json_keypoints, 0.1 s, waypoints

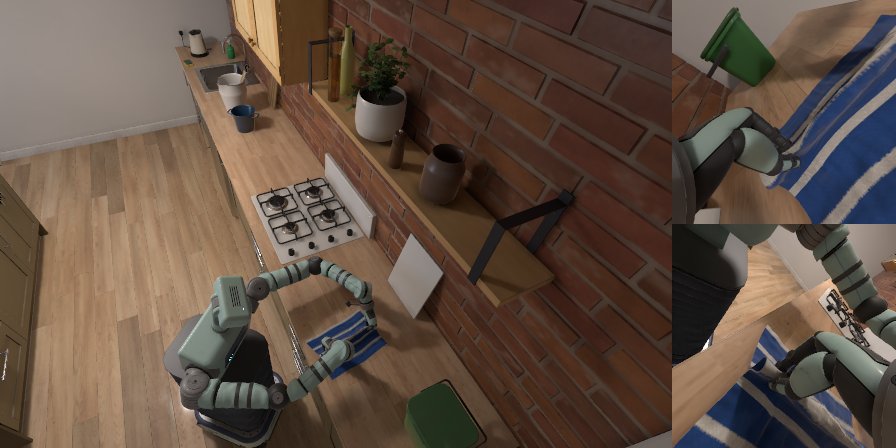R 478 137 48, 0 1 -100, -77 64 1, 0, tips 13 30 104, 19 39 105, 2 37 105. L 623 305 49, 0 -1 -100, -77 63 -1, 0, tips 12 -28 105, 18 -39 104, 4 -38 105. Camera 697 -514 1590, -21 65 -73, 94 34 3
{"right": {"points": [478.7, 136.0, 168.3, 485.8, 130.6, 48.2, 470.4, 143.3, 48.4], "thumb": [12.7, 29.7, 104.3], "index": [19.3, 39.3, 104.6], "middle": [2.4, 37.4, 104.7]}, "left": {"points": [622.7, 305.8, 169.3, 615.5, 311.2, 49.2, 631.0, 298.5, 49.4], "thumb": [12.4, -27.7, 105.2], "index": [17.8, -38.6, 104.3], "middle": [4.3, -38.0, 105.4]}}

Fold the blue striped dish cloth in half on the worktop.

{"right": {"points": [485.5, 139.9, 220.8, 492.6, 135.0, 100.6, 477.0, 147.6, 100.9], "thumb": [15.1, 48.5, 96.5], "index": [15.5, 27.3, 98.5], "middle": [3.7, 31.9, 101.5]}, "left": {"points": [631.4, 308.5, 221.9, 623.9, 313.9, 101.8, 639.7, 300.9, 102.0], "thumb": [15.2, -51.1, 96.5], "index": [15.7, -26.0, 98.5], "middle": [4.3, -31.4, 101.5]}}
